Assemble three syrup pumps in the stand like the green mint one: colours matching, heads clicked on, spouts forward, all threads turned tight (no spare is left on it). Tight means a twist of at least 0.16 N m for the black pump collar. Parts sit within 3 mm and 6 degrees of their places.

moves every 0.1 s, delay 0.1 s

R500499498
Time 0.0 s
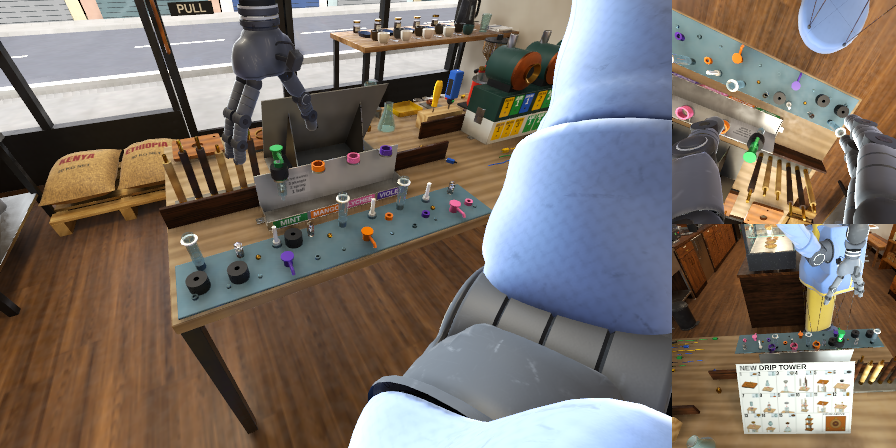C542 R474565385500600500428500430152t500408677i515590678m485590678e581459363

B496497497
B488489489
B480482482
B480481481
B488488488
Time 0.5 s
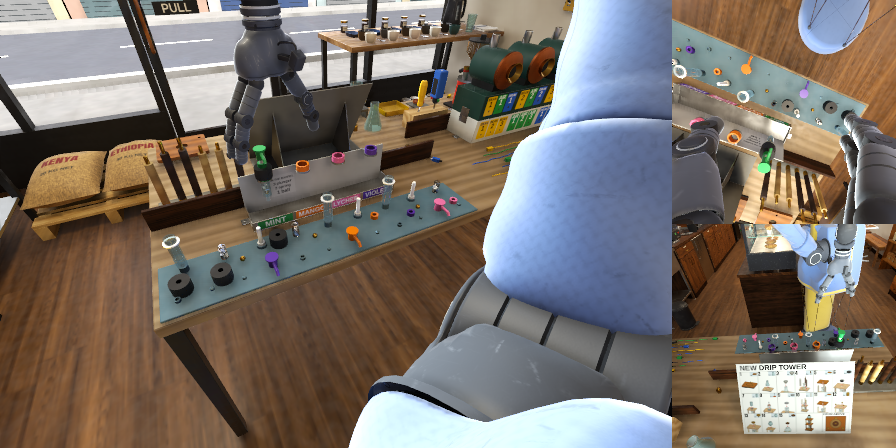C542 R475565385501600500428500430152t500408677i515590678m485590678e580460363

hold
R490500499
hold
hold
hold
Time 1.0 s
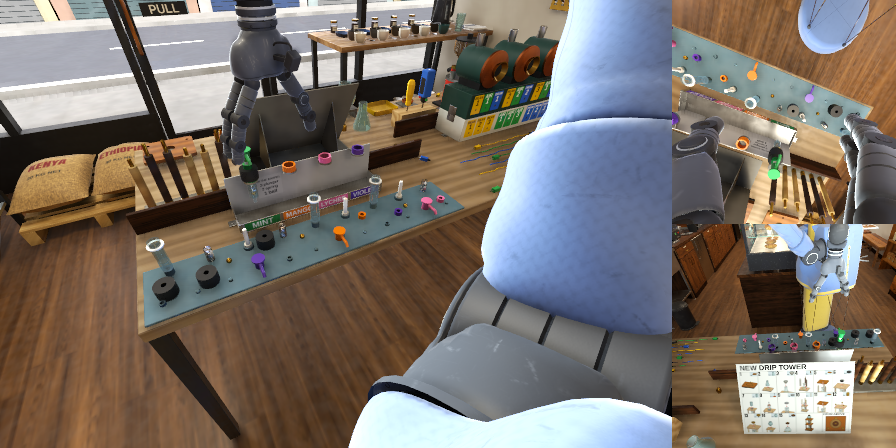C542 R474565385501600500428501430152t500408677i515590678m485590678e581459363

R496495497t500507500i500494500m500494500
R484494494t500512500i500488500m500488500
R473496491500501500500t500511500i500489500m500489500
R466499488500502500500t500509499i500490499m500490499
R459504486500504501500t500507499i500490499m500490499
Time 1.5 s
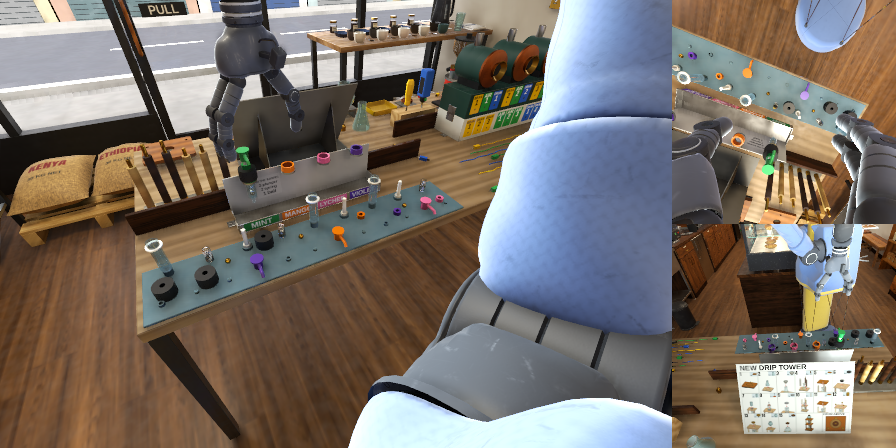C542 R466564383500600500427500431135t500420677i515578679m485578679e575457363

R454507484500505501500t500506500i500489500m500489500
R453511484499505501500t500506500i500488500m500488500
R452513484499506502500t500507500i500488500m500488500e459506514
R452516484499507502500t500508500i500488500m500488500e459510515
R453518484499507502500t500508500i500488500m500488500e460511514
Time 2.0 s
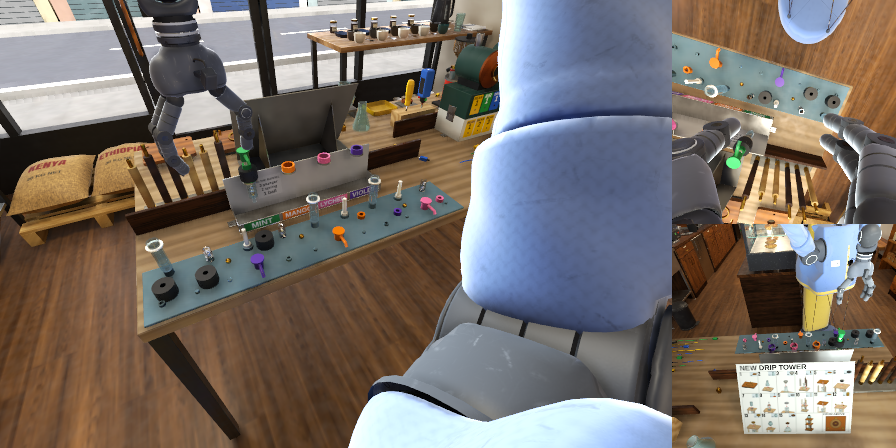C542 R442570376500600499421499438106t500432677i515560678m485560678e553455366

R455520484499507502500t500508500i500488500m500488500e461520520
R458521485500506503500t500509500i500488500m500488500e465533530
R462523487500505503500t500510500i500488500m500488500e468543535
R467523490500505502500t500510500i500488500m500488500e470547535
R470524490499505502500t500510500i500488500m500488500e470550533
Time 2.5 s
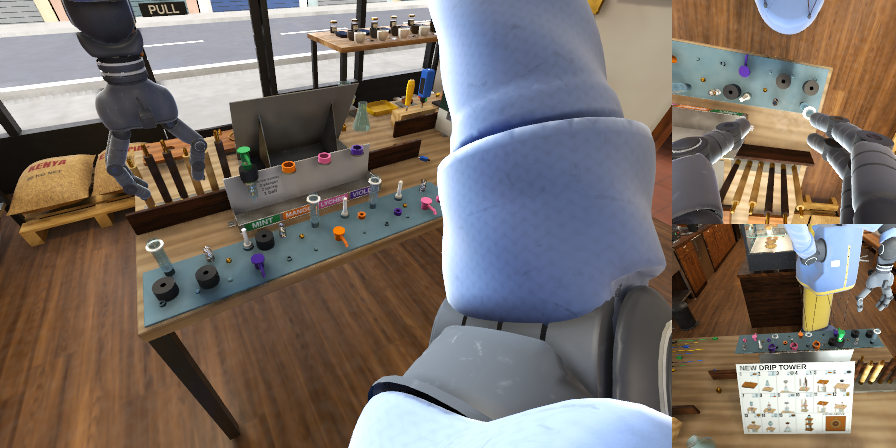C542 R421581369497600498415497447073t500445677i515541678m485541678e532466377

R473524490499504502500t500512500i500495500m500495500e473550530
R477526490500504501500t500512500i500495500m500495500e475552528
R480527492500503501500t500512500e476554526
R483531493500503501500t500502500e477555523
R487532495t500513496i500488497m500488497e482552520
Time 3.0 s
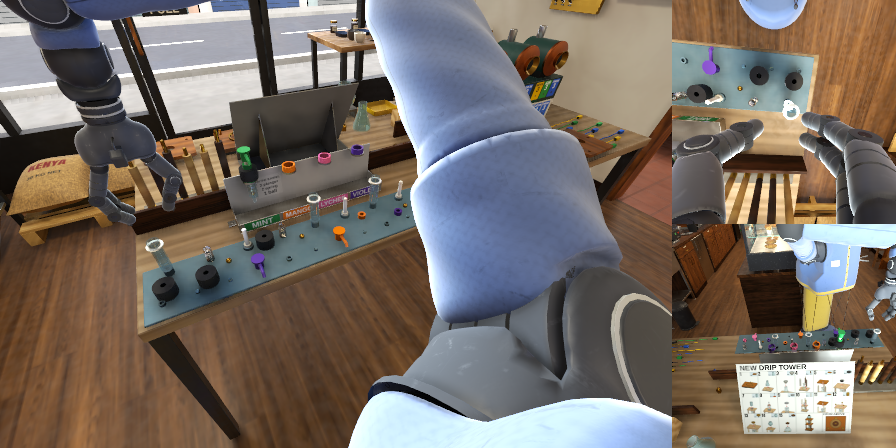C542 R408595365496600498412495454046t500463677i515532678m485532678e517491392

R492530496t500505500i500499500m500499500e488540514
R496522497t500513497i500492498m500492498e495524508
R499514498t500499501i500505501m500505501e499511504
R500508498t500497501e501504502
Rt500495502
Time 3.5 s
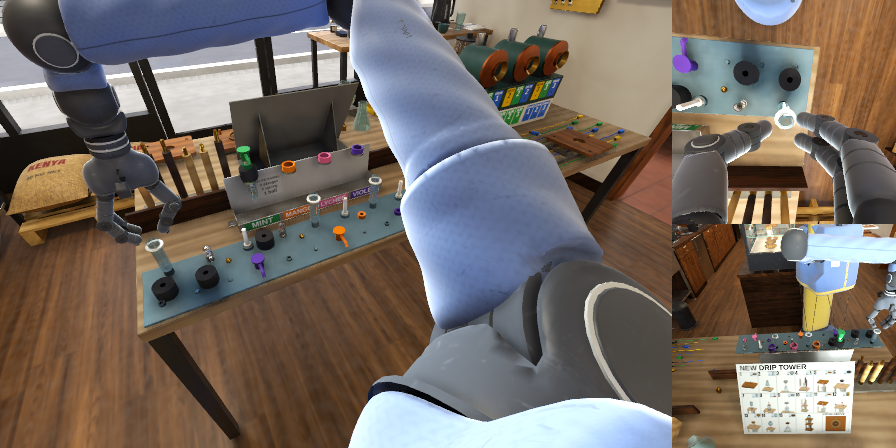C542 R405608364495600498411495455033t500472675i515527677m485527677e511508397

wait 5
R500499499
hold
hold
hold
hold
R500498498
R500497497
hold
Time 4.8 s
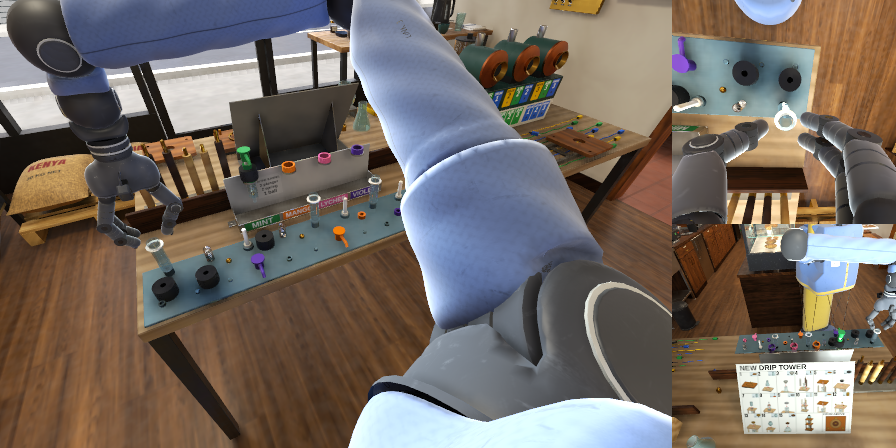C542 R405609364495600498411495455040t500468677i515530678m485530678e511508398

hold
hold
R500506499500500501500
R500507499
hold
R500499498
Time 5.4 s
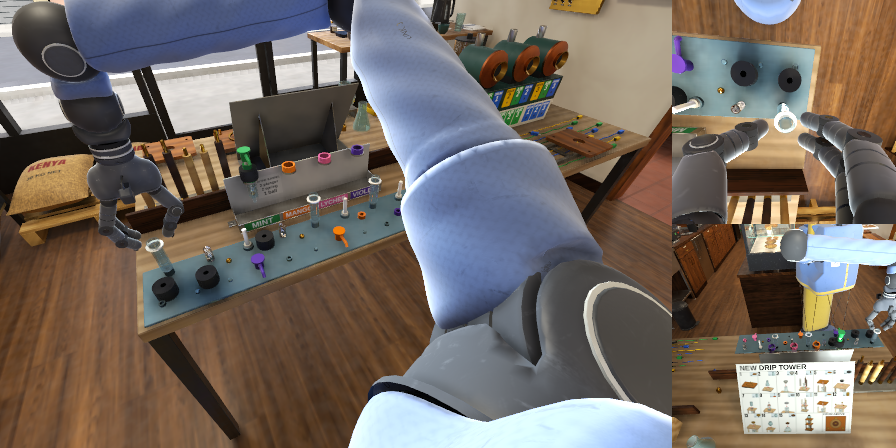C542 R405611364495600498411494455040t500468677i515530678m485530678e512508398

hold
hold
hold
R501499500 B500501500
R503499501500501500500 B501502501
R505498502 B501504502
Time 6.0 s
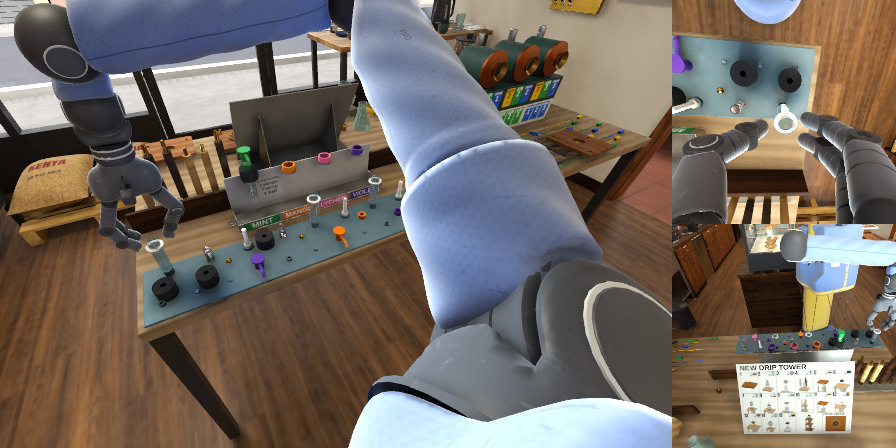C542 R405611364494600498411494455040t500468677i515530678m485530678e512509398

R507498503 B501505503
R509499504 B502506503
R512498505500501500500 B503508504
R513499507 B503509504
R514499507 B503511505
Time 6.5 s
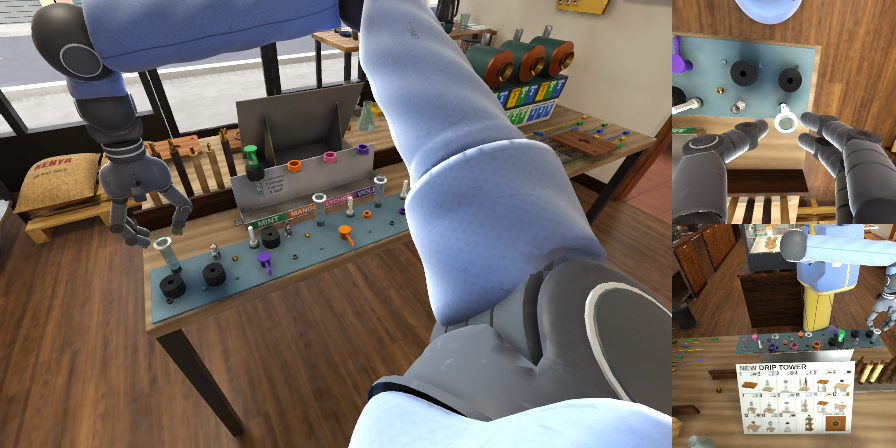C542 R409611367494600498411494456040t500468677i515530678m485530678e516508399

R517498508500501500500 B503512506
R518498509500502499500e521505505 B503513506
R520498510e521506505 B504513507
R521499511501501500500e523506504 B504514507
R522499511501502500500e525505504 B504515507
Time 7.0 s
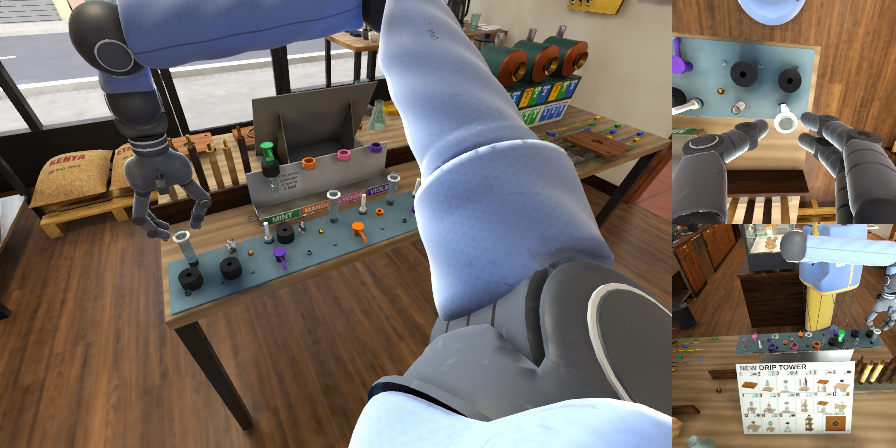C542 R418610372495600497410494458040t500468677i515530678m485530678e526509401

R523499510 B504516507
R523498511500502499500 B505516508
R523499511 B505516508
R525499512500502500500e530509503 B505517508
R525499512 B505517508
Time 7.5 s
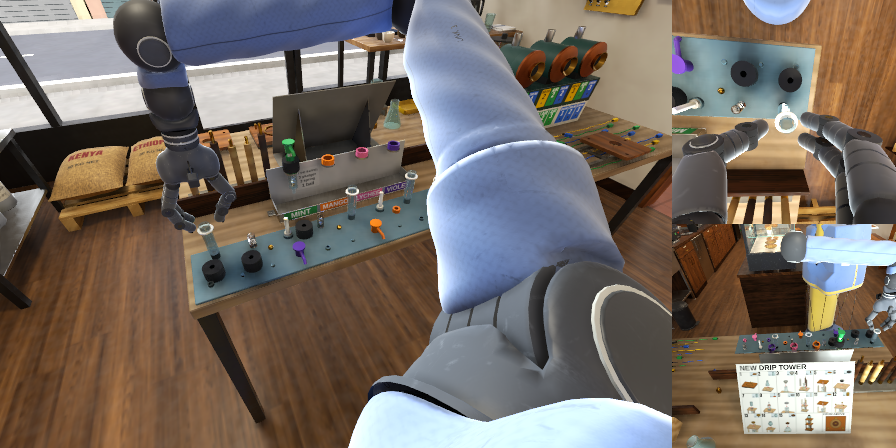C542 R430611378495600498408494460040t500468677i515530678m485530678e539510402

R525499511500502500500 B505517508
R524498511 B504517508
R523499510500501499500 B504516508
R523498509500501499500e523508500 B504515508
R522498510500502500500e524510500 B504515507
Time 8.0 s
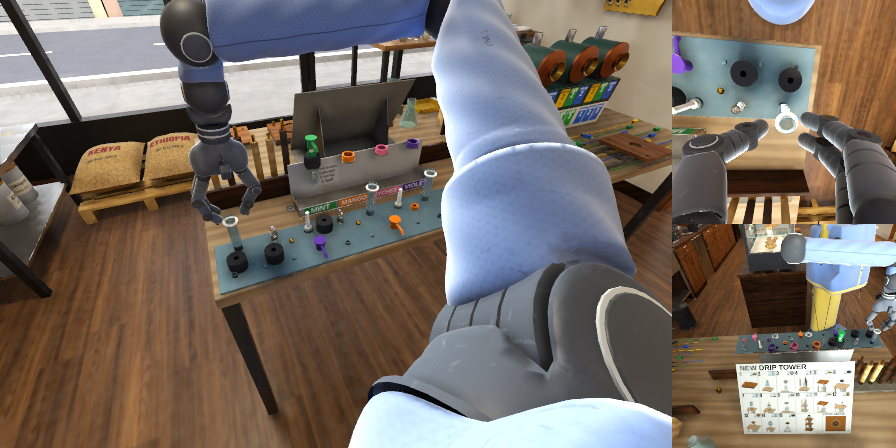C542 R443611384494600498407494463040t500468677i515530678m485530678e554513402

R521499509e522509499 B504514507
R520498508501502500500e522508499 B504513507
R518499507e519505498 B504512506
R517499506e517505498 B503512505
R515498505500501499500e516506499 B503511505
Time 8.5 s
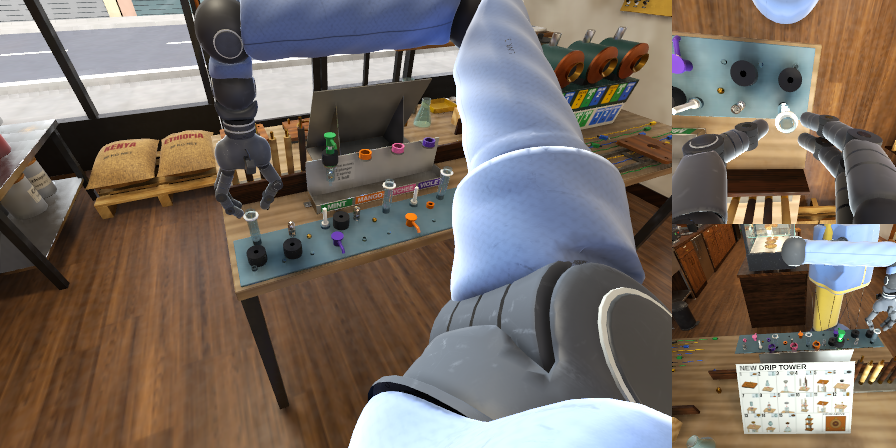C542 R454611390494600498406494466040t500468677i515530678m485530678e566516401

R513498504 B503509504
R510499504500501500500 B502507504
R509500503 B501506503
R507499502 B501504502
R504498500 B501503501
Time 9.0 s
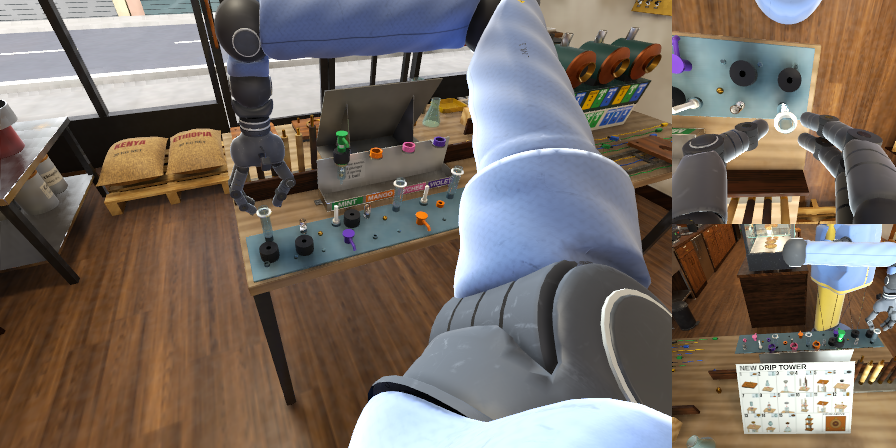C542 R460611392494600498406494467040t500468677i515530678m485530678e572518400

R502498500
hold
hold
R500497499
R498491498e499490497
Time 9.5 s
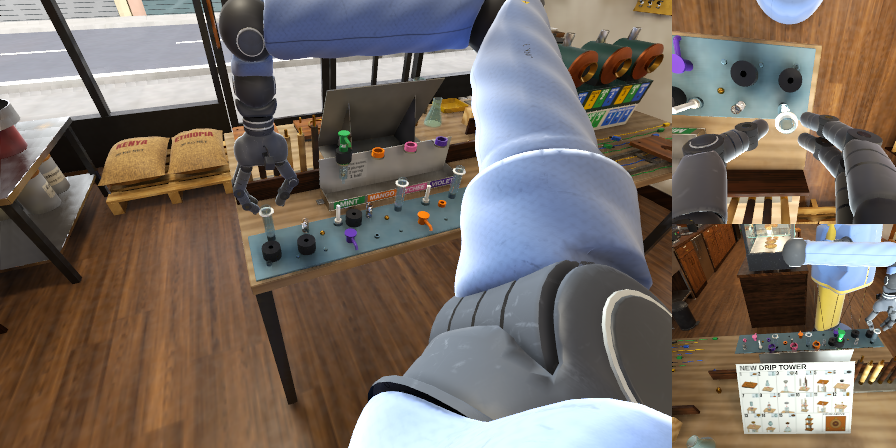C542 R461611393494600498406494467040t500468677i515530678m485530678e573518400

R497486498500500499500e496481495
R497492498e496484496
R499502499e499493498
R500505499e501498499
Re501501500
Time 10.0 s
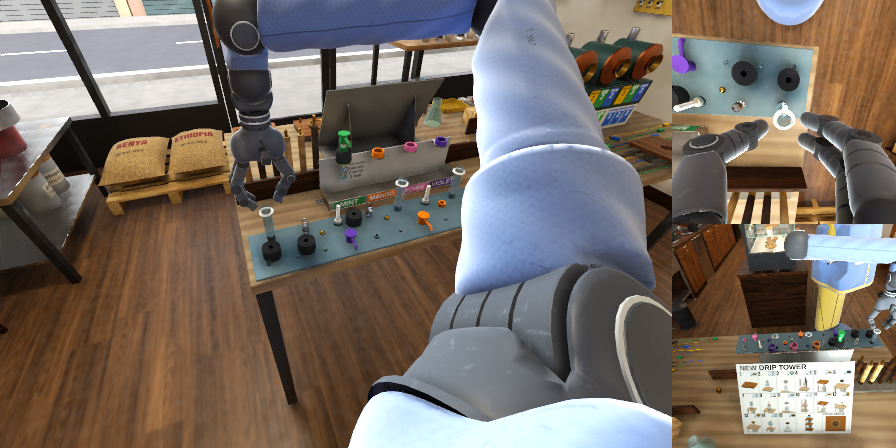C542 R461608393495600498406495467040t500468677i515530678m485530678e572511398

hold
hold
hold
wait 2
R500507499e500498499
R500515499e499494498
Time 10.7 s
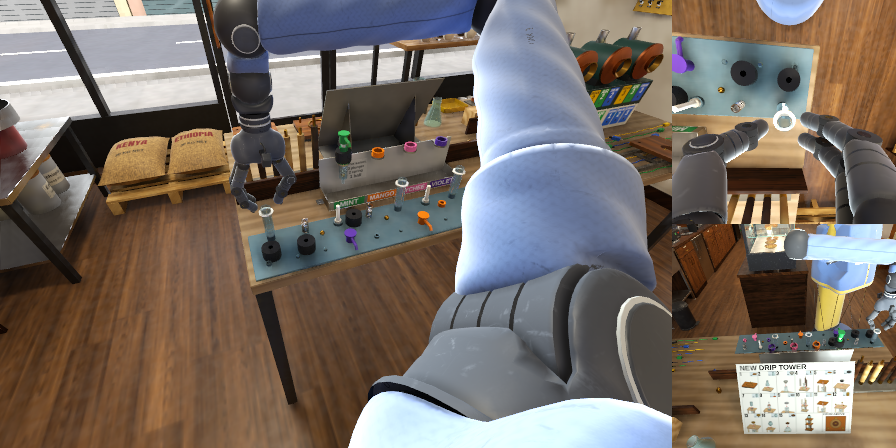C542 R460609393495600498406495467040t500468677i515530678m485530678e572511398

R500521499e498493498
R500522498e497494499
R501518498e497496499
R501512499e498497499
R500506499
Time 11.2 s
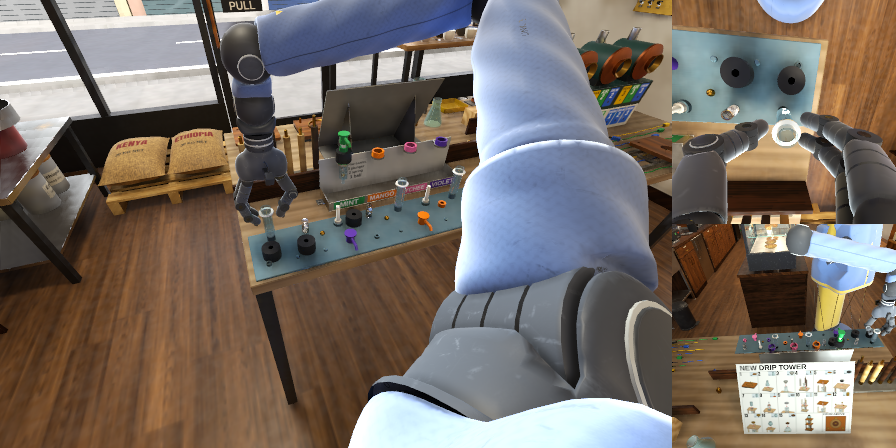C542 R461620393496600498406495467040t500468677i515530678m485530678e569507397

hold
hold
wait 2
Rt500504500i500497500m500497500
Rt500505500i500496500m500496500
Rt500505500i500496500m500496500
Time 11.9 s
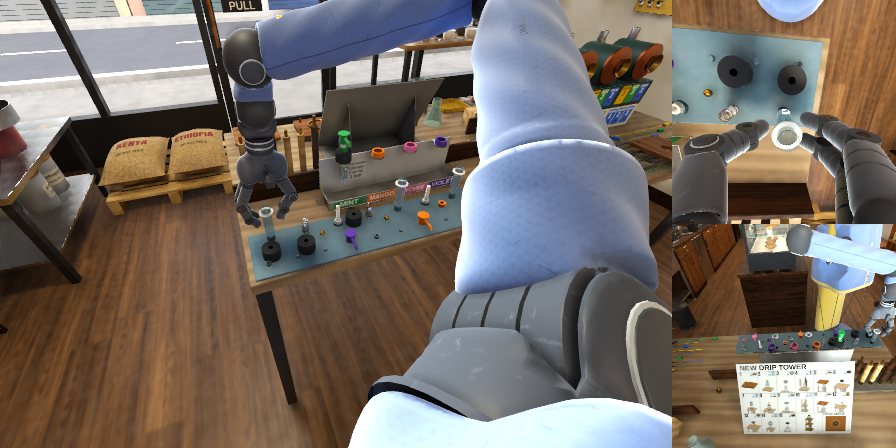C542 R460622393495600498406495467036t500470677i515529678m485529678e569506397

Rt500505500i500496500m500496500
Rt500505500i500496500m500496500
Rt500505500i500496500m500496500
Rt500505500i500496500m500496500
Rt500505500i500496500m500496500
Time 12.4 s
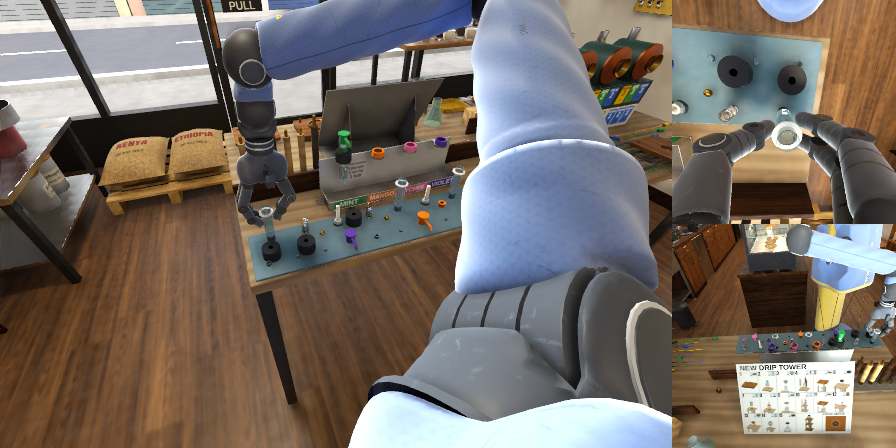C542 R460622393495600498406495467022t500478676i515523678m485523678e569506397

Rt500505500i500496500m500496500
Rt500499500i500496500m500496500
Rt500502499i500499500m500499500
Rt500506498i500497499m500497499
Rt500511496i500495498m500495498
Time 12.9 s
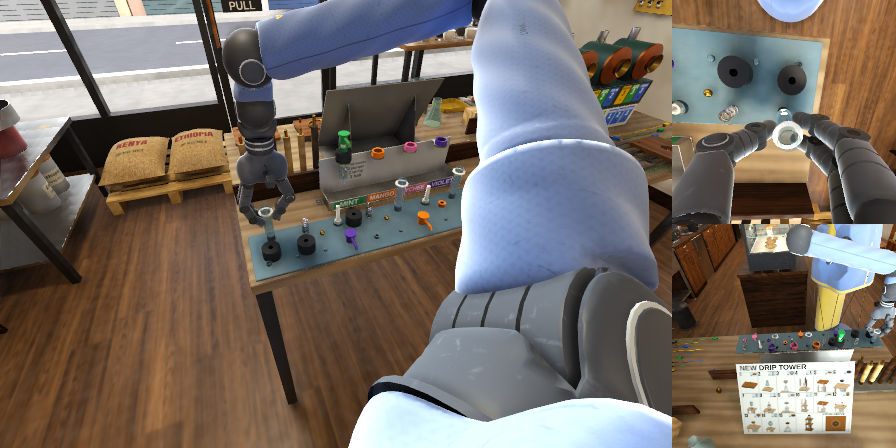C542 R460622393495600498406495467017t500480677i515520678m485520678e569506397

hold
R500497499t500510497i500493498m500493498
R500492499t500509497e500491496
R500485498e499478491
R500476498e500472488
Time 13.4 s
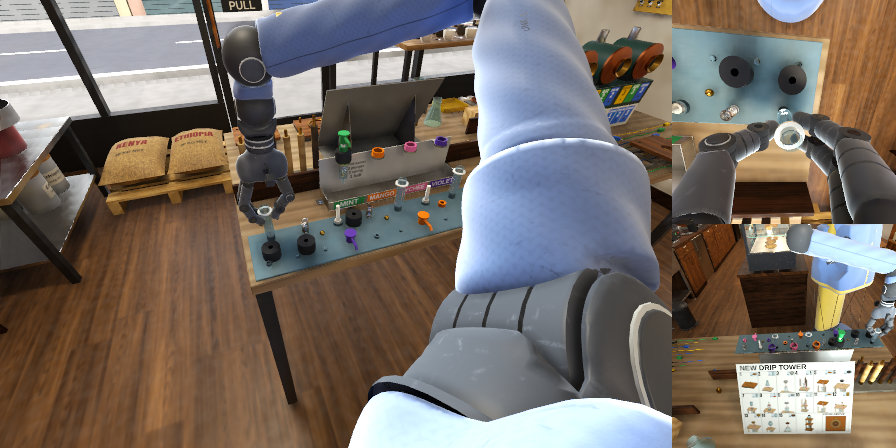C542 R461620393495600498406495467015t500483676i515520678m485520678e569505396

R500469498e502472487
R500462499e505475487
R502456501e508480488
R510453507e516486488
R519452514e523491488
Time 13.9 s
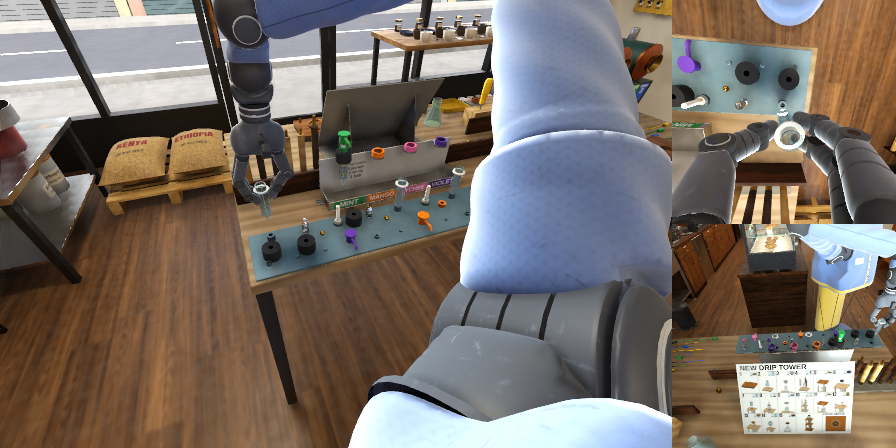C542 R461602394495600498406495467015t500483676i515520678m485520678e571491389

R528455521
R535458526
R539464529
R541468531e529505491
R543471533e527502489
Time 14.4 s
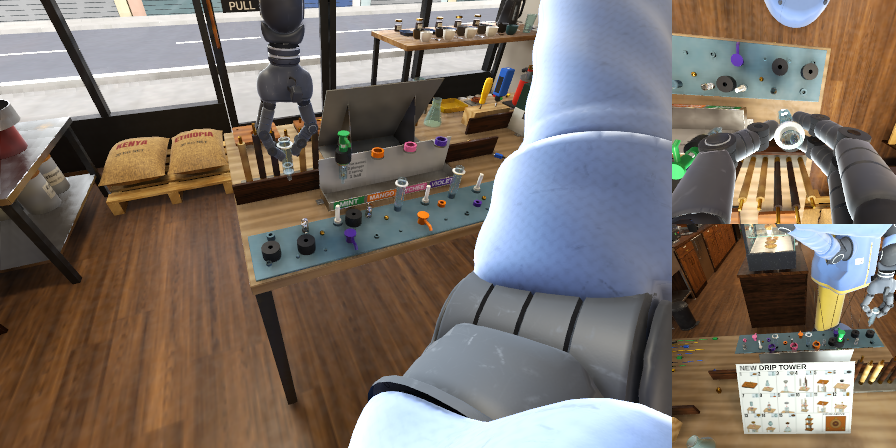C542 R478581407494600498406494467015t500483676i515520678m485520678e587487382

R544474534e523491484
R544477534e519484480
R544480534e515478477
R546484535e509469472
R547487536e502459468
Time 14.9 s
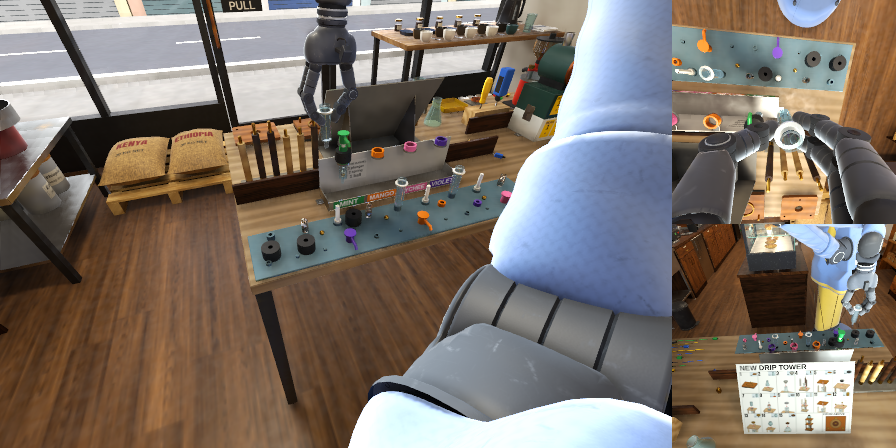C542 R501569425494600497406493467015t500483676i515520678m485520678e600483373

R548492537e493455467
R549496538e490463473
R547505536e496486489
R544516534502500499500
R535529526
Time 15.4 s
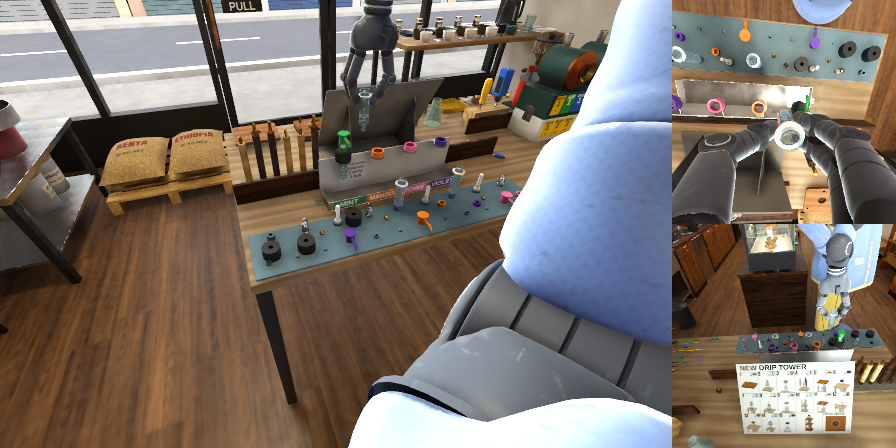C542 R525568444494600497406494467015t500483676i515520678m485520678e599465359

R525536518
R512536508
R504531501
R500523498
R500515499
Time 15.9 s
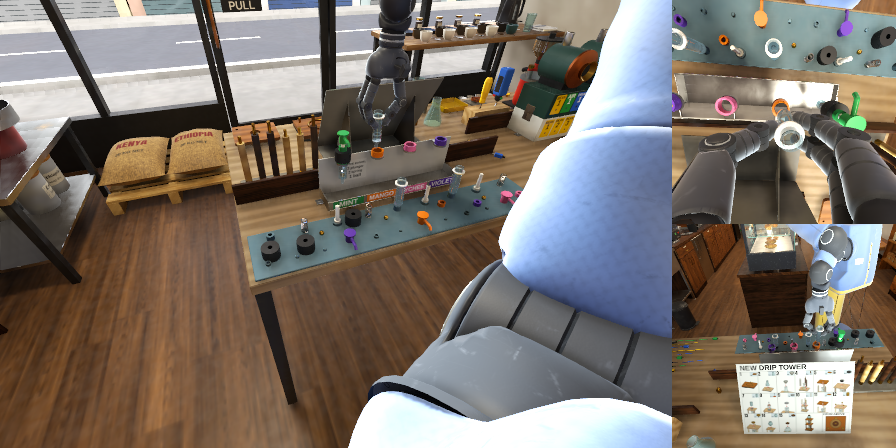C542 R534586450495600498406495467015t500483676i515520678m485520678e603474364

R500507498
hold
hold
R500498499
hold
hold
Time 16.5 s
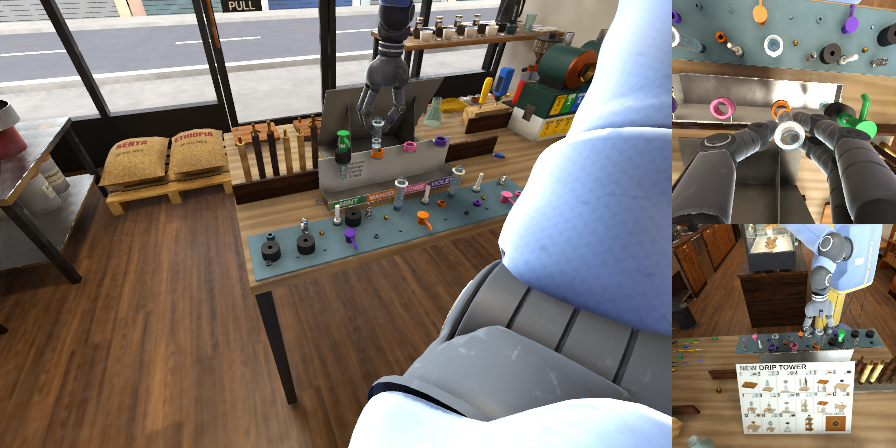C542 R534589451495600498406495467015t500483676i515520678m485520678e604476365

hold
R504501498499500502500
R507504498499500504500
R507505499
R502504499
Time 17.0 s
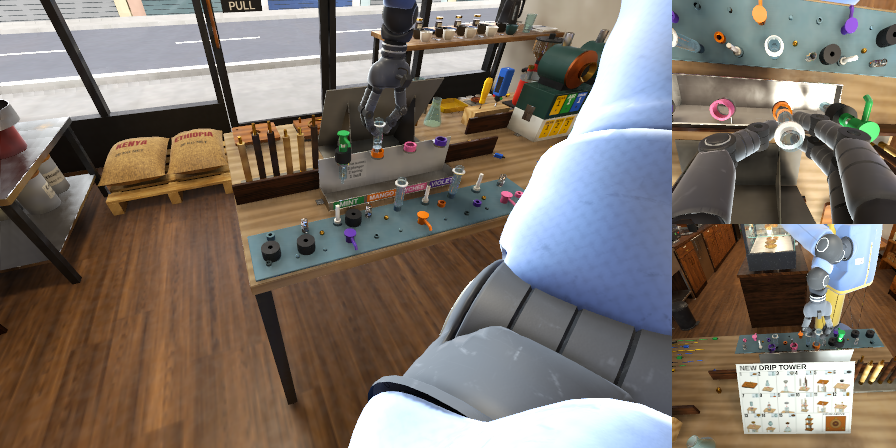C542 R536590451493600497406492467015t500483676i515520678m485520678e607479365

R499504498500500500500
R499505498
R500507498t500508497i500492497m500492497
R500509498
R500511499
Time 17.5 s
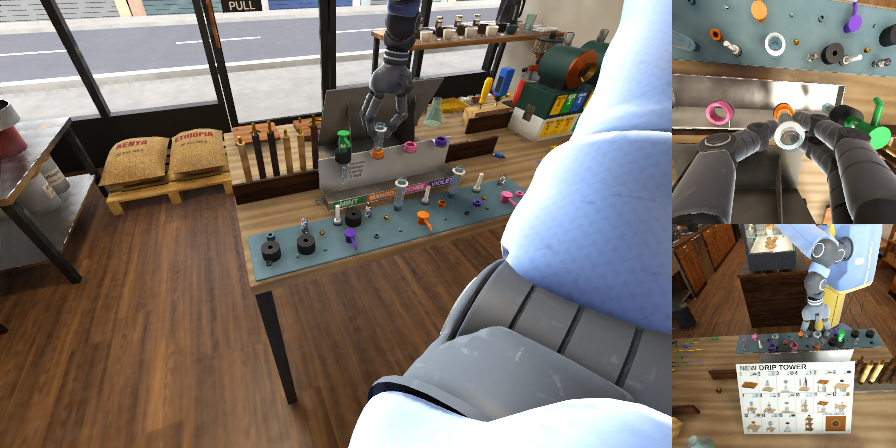C542 R536594451492600497406491467014t500483676i515520678m485520678e609481366

R500512499
R500512499
R500510498
R500506498
hold
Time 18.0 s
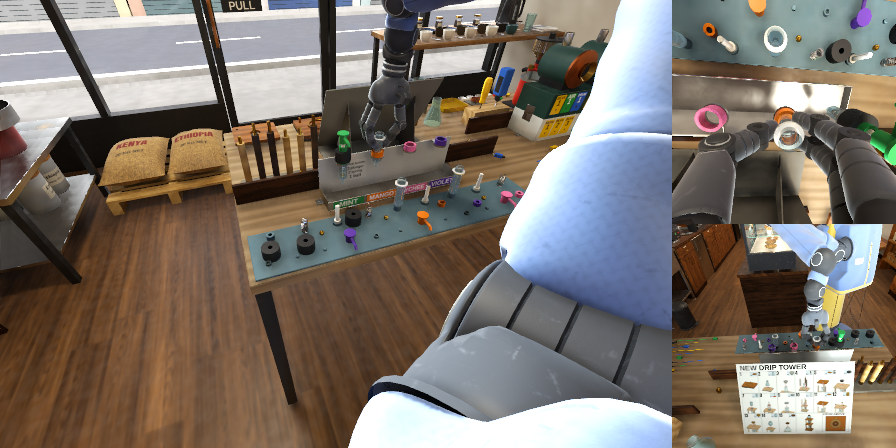C542 R536601451492600497406491467014t500482676i515519678m485519678e609485368

hold
hold
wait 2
R500497499
hold
hold
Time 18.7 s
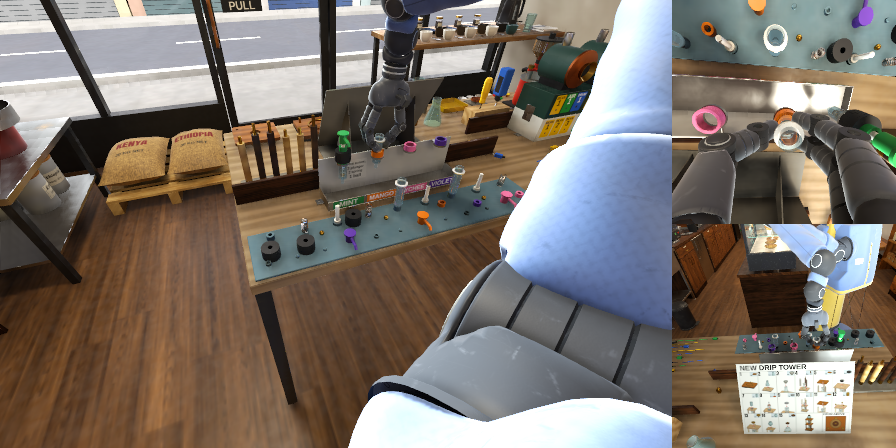C542 R536601451491600497406491467014t500482676i515519678m485519678e610485368

hold
R501500499t500504499i500496499m500496499
R501502499t500499500i500499500m500499500
R500504499t500499500i500502500m500502500
R500505499t500498500i500503500m500503500
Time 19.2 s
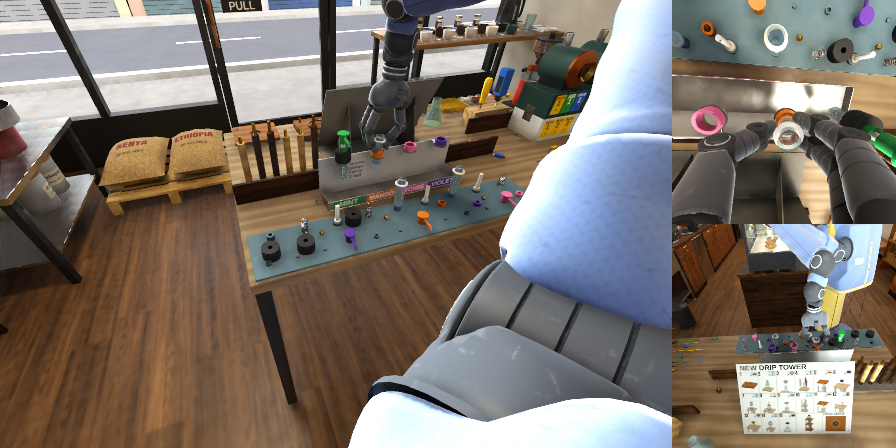C542 R536602451491600497406491467017t500481677i515520678m485520678e610486368

R500505499t500497500i500504500m500504500
R500506499t500490500i500509501m500509501
R500505499500500500500t500488499i500514501m500514501
R500503498t500492500i500516502m500516502
R499496498i500516503m500515502
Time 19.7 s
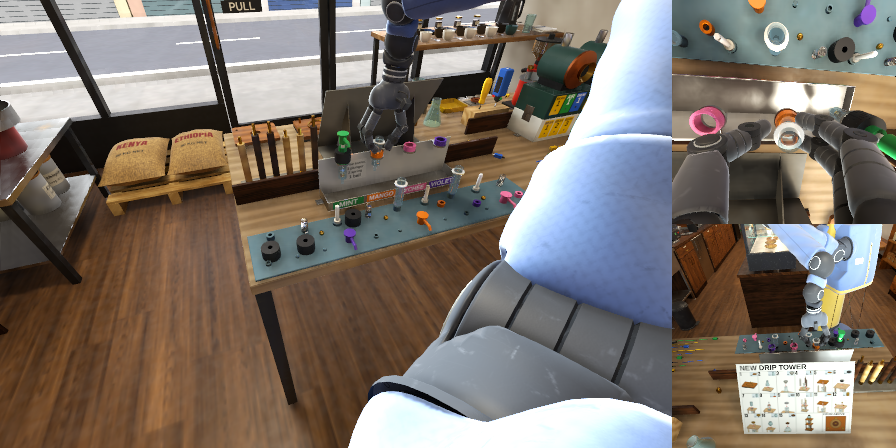C542 R536604451491600497406490467034t500470677i515524675m485528677e610487369

R499486498t500499500i500516503m500501500
R500476497i500499501m500496500
R502472494i500493500m500495500
R506478487m500497500
R511486478500500499500e511493486
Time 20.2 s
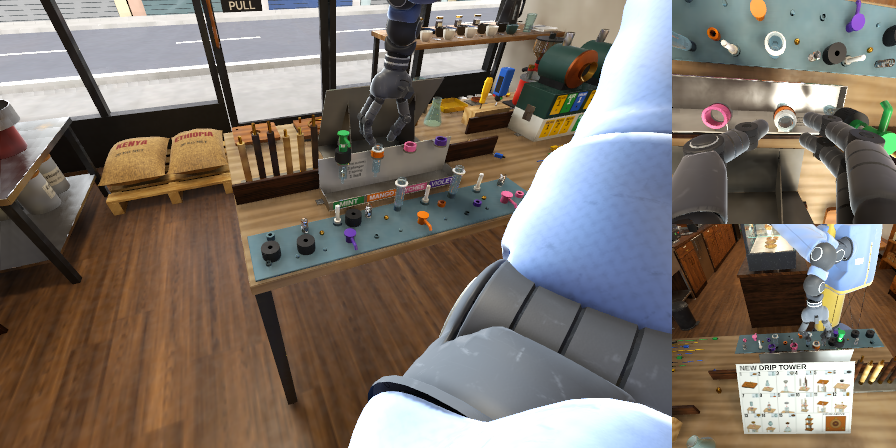C542 R536595450491600497406491467042t500468677i515533679m485532678e610483366

R518497465500500498500m500499500e515485477
R523504456501500498500e522487472
R524513453501500498500
R521521458500500498500
R515526470
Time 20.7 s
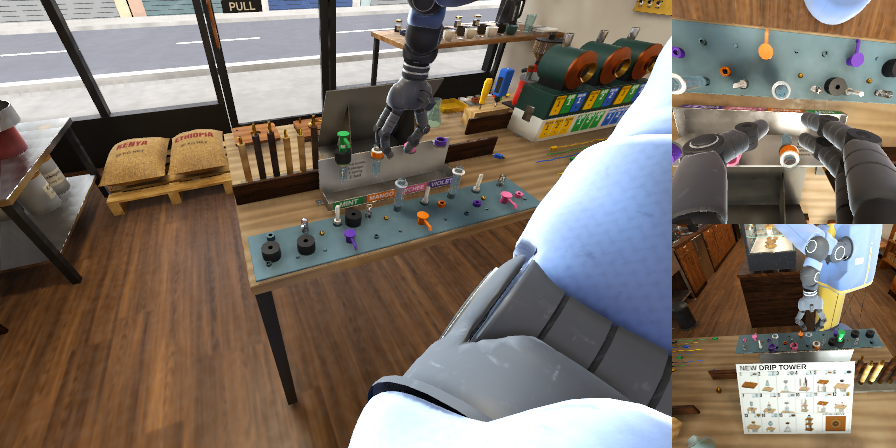C542 R547598431494600499406494467040t500468677i515531678m485531678e621479353

R509526482
R504521490
R501513495500500499500
R500505498
hold
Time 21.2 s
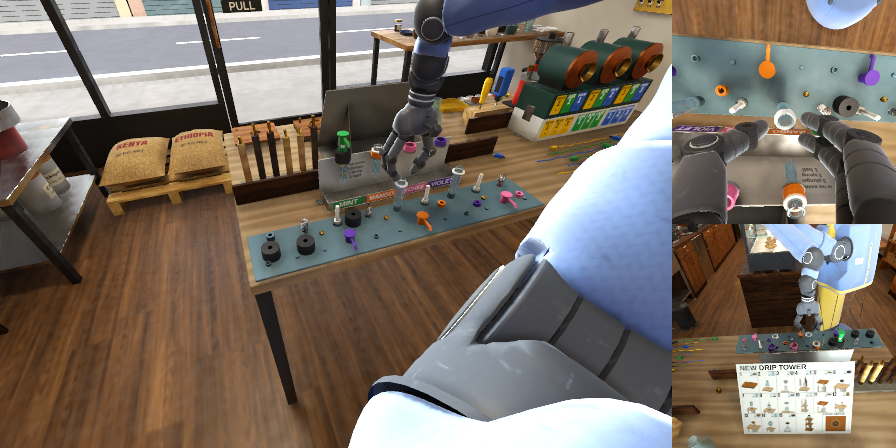C542 R550609424495600499406495467040t500468677i515531678m485531678e628484351

hold
hold
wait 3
R500507499
R499516498
R499522498
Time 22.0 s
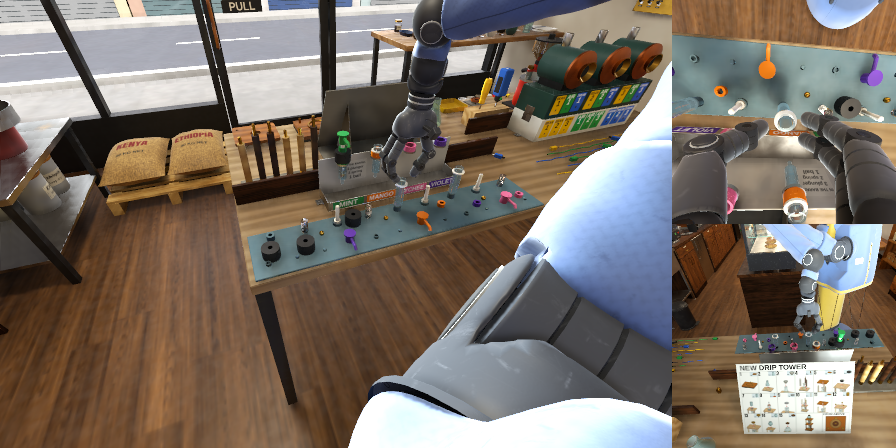C542 R550611424495600498406495467040t500468677i515531678m485531678e628485352

R500522499
R500519499
R500513498
R500506498e498504504
hold
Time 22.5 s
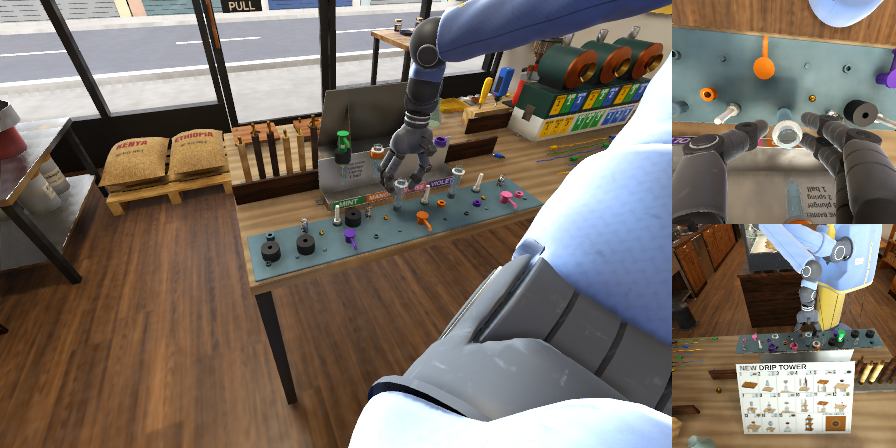C542 R550621424495600498406495467040t500468677i515531678m485531678e628491356

hold
hold
hold
Rt500504500i500495500m500496500
Rt500505500i500494500m500495500
Rt500505500i500494500m500495500
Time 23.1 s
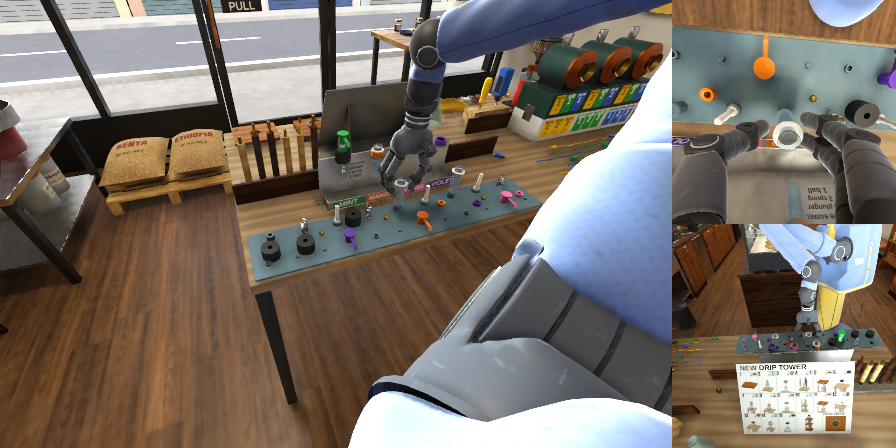C542 R550621424495600498406495467036t500470677i515529678m485529678e628491356

Rt500505500i500494500m500495500
Rt500505500i500494500m500495500
Rt500505500i500494500m500495500
Rt500505500i500494499m500495500
Rt500505500i500494499m500495500
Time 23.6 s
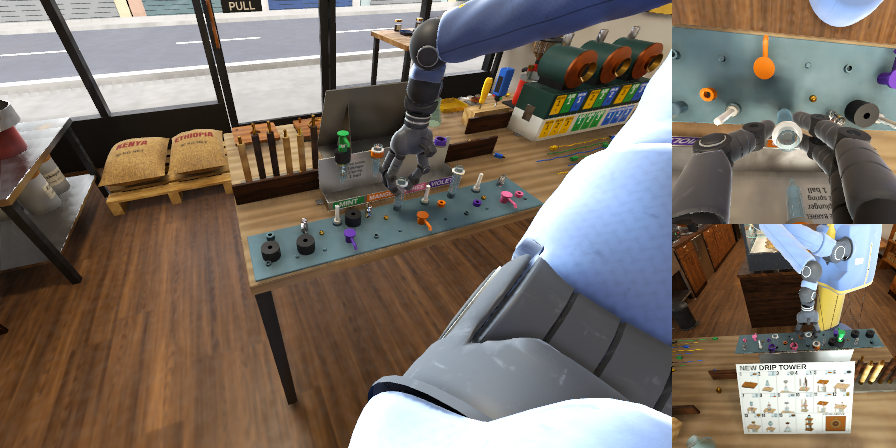C542 R550621424495600498406495467020t500478677i515520678m485521678e628491356

Rt500501500i500499500m500495500
Rt500501500i500499500m500499500
Rt500505498i500496499m500498499
Rt500508497i500494498m500496498
R500497498
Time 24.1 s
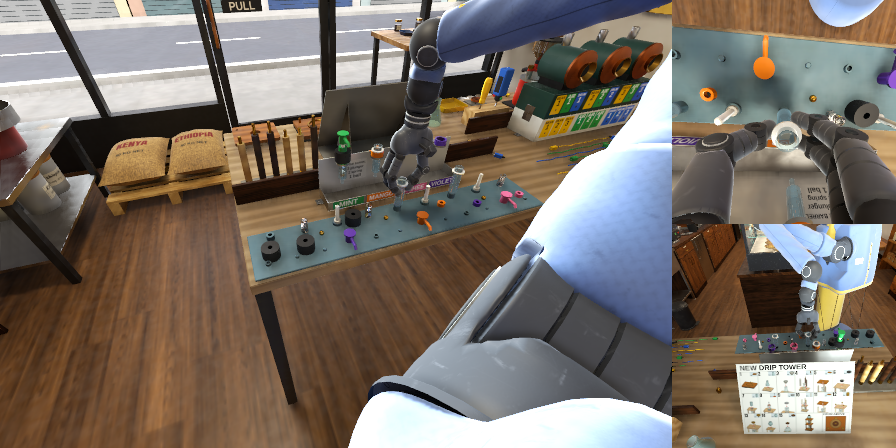C542 R550621424495600498406495467016t500480677i515518678m485519678e628491356

R500491498t500508498i500494498m500495499
R500484499t500507498
R499476499m500495498
R500469498
R501459499
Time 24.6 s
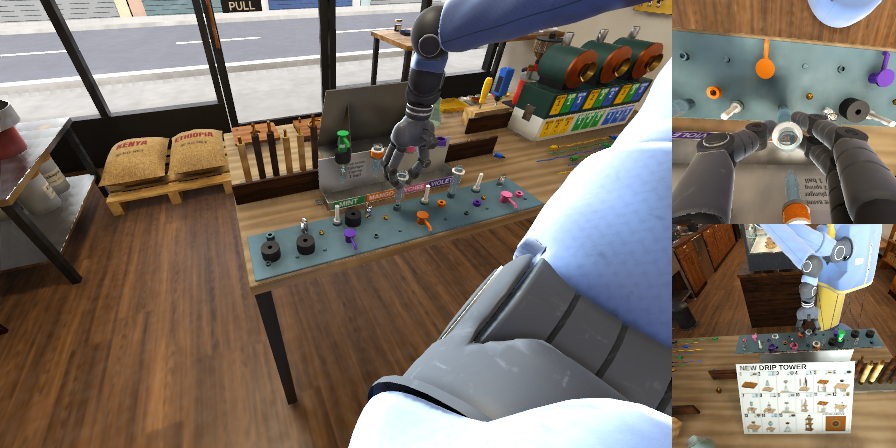C542 R550614424495600499406495467015t500481677i515518678m485518678e628488354

R501452502
R504449513
R508451525t500508497i500493497m500494498
R512457538t500509497i500492497m500493498e476479504
R515465546e471482511
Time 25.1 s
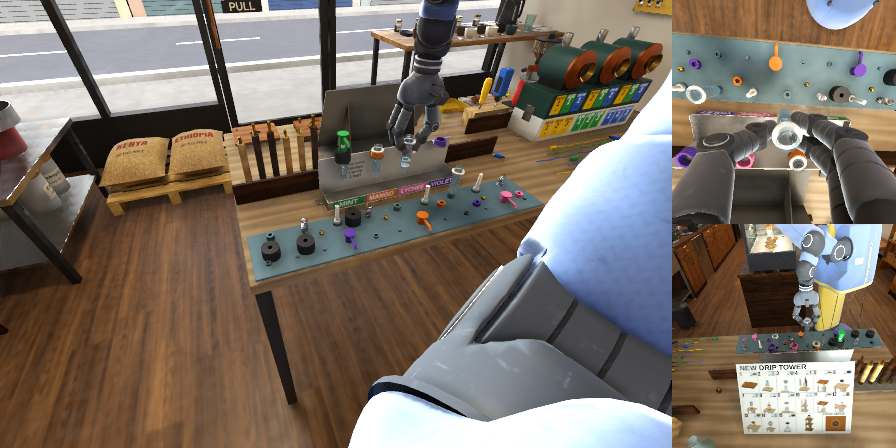C542 R552590432495600499406495467015t500481677i515517678m485518678e624476348

R515474549t500510496
R515481548
R514492540
R511499532
R507509518
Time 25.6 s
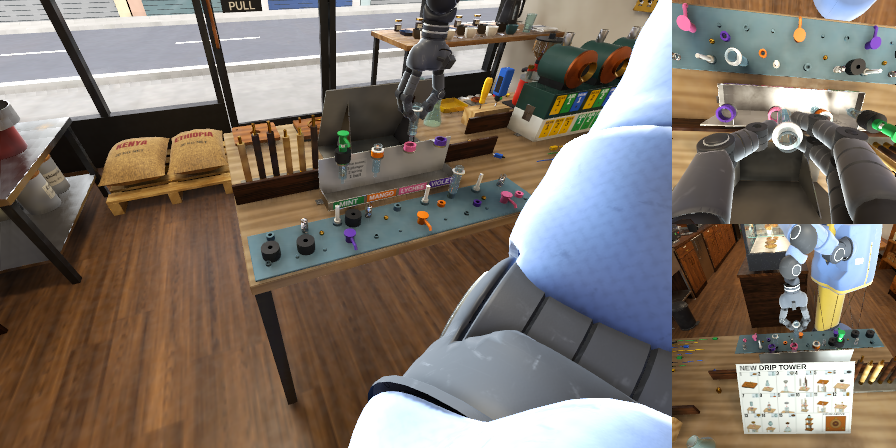C542 R560581455495600497406494467014t500481676i515517678m485518678e610470355

R503516508
R501518501
R500514498
R500506498
hold
